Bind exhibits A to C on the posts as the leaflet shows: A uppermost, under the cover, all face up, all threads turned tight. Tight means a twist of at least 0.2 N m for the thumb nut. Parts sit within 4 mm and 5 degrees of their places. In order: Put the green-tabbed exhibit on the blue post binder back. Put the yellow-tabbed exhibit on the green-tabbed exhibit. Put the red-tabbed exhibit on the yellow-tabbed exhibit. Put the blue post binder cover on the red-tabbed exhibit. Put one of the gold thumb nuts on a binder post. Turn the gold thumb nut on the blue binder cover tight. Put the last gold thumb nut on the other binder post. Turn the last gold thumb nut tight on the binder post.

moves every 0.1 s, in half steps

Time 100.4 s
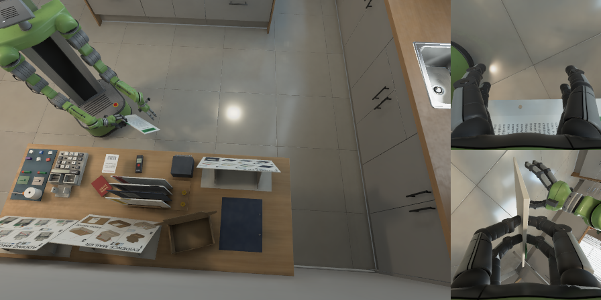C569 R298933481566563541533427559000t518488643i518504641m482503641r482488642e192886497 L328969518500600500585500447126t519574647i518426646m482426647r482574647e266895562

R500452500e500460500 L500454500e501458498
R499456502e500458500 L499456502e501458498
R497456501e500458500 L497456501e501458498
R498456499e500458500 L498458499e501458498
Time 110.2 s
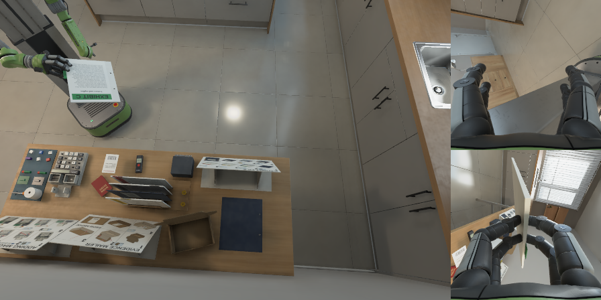C569 R305744452597524498524405519000t519488643i518504641m482503641r482487643e190762497 L222876614456557569536582455126t519574647i518426646m482426647r482574647e229775606

R496496502 L497502501
hold
R497498501 L499500502
hold
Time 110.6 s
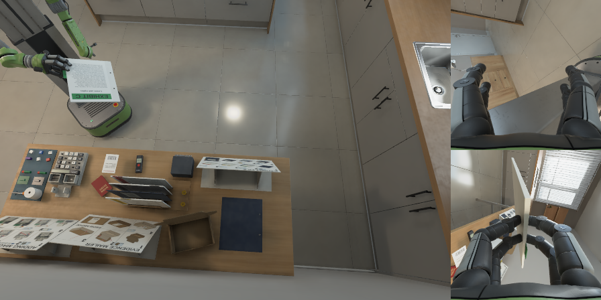C569 R305744453597524498524405519000t519488643i518504641m482503641r482487643e190762497 L222876615456557569536582455126t519574647i518426646m482426647r482574647e230775606

hold
B501501500
B503502499
Rt500520490i499469475m499467472r499534478 B507504498
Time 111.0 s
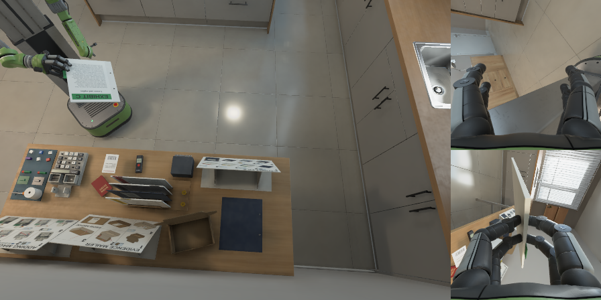C569 R305744452597524498524405519000t519488643i518504641m482503641r482487643e190762497 L222876614456557569536582455126t519574647i518426646m482426647r482574647e231775606

B511507498
B515510497
B518512496
B522514495
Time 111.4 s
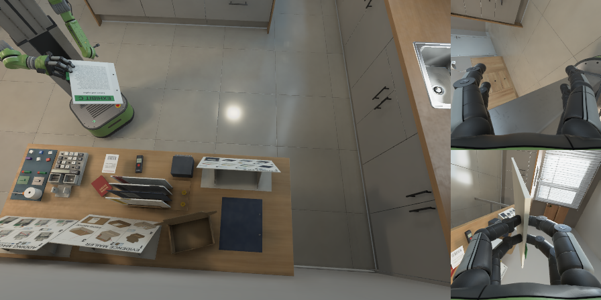C569 R309744450597524497524405519000t519487643i518504641m482503641r482487643e196762495 L228876613457557570536582455126t519574647i518426646m482426647r482574647e238775604

B526516494
B529519493
B532521493
B535523492
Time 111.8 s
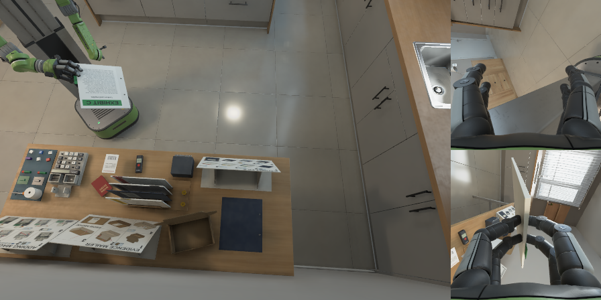C569 R322744444597524495525405518000t519487643i518504641m482503641r482487643e209762491 L244876608458557570535582454126t519574647i518426646m482426647r482574647e252775599

B539524491
B542527491
B545529490
B547530489
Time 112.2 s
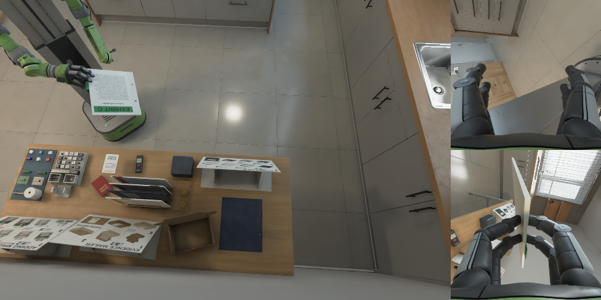C569 R339744435597524493525405517000t519487643i518504641m482503641r482487643e227762485 L265876601460557572534582453126t519574647i518426646m482426647r482574647e273775592

B550532488
B553533488
B555535488
B557536488
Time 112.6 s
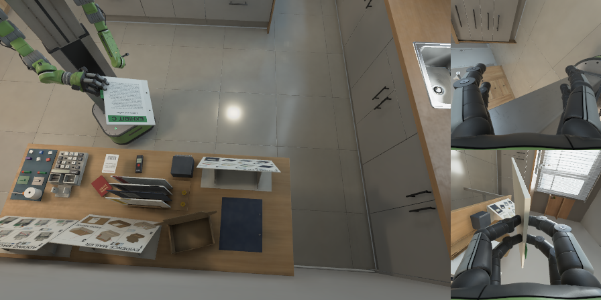C569 R359744422596524489526405517000t519487643i518504641m482503641r482487643e249762477 L291876591462557573532582452126t519574647i518426646m482426647r482574647e299775582

B558537487
B560538486
B562540486
B564540486
